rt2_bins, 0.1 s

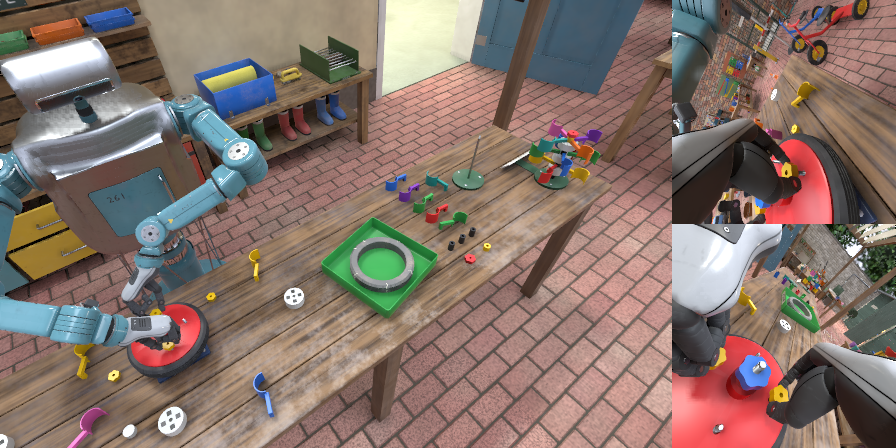R 570 -82 117, 0 -1 -100, 20 98 -1, 11, tips 15 29 124, 15 66 125, 7 45 64. L 465 -82 120, 34 7 -94, -17 99 1, 10, tips 15 -30 124, 15 -66 125, 7 -45 63. Base. Camera 1160 55 946, -59 37 -72, 57 82 -4

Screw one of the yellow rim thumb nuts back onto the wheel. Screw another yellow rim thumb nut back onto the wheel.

0 128 128 128 128 128 128 255 128 128 128 128 128 128 128 128 128 128 128 129 128 128 128 255 128 128 128 128 128 128 128 128 128 128 128 128
